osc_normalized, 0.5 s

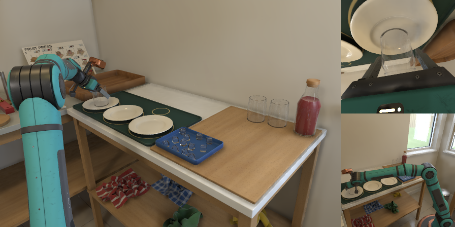R 728 633 68, 67 0 -74, -1 100 0, 90. Camera -60 -451 500, 72 57 -40, 61 -79 -4

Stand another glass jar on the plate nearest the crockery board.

[-0.155, -0.005, 0.156, -0.001, 0.004, 0.001, -0.74]
